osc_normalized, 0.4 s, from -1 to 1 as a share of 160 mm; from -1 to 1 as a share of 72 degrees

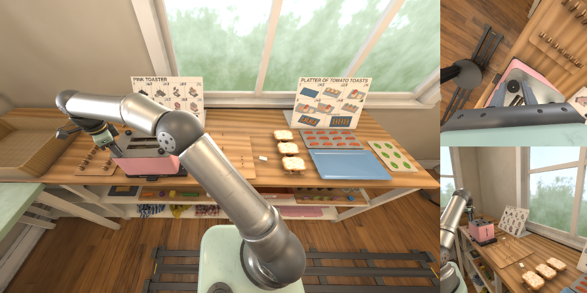R 380 566 1011, 0 0 -100, 79 62 0, 33. Base. Camera 9 149 1481, 64 0 -77, 0 -100 0

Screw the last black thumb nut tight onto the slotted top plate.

[-0.001, -0.001, 0.000, -0.004, 0.002, 0.658, 0.40, 0.000, 0.000, 0.000]
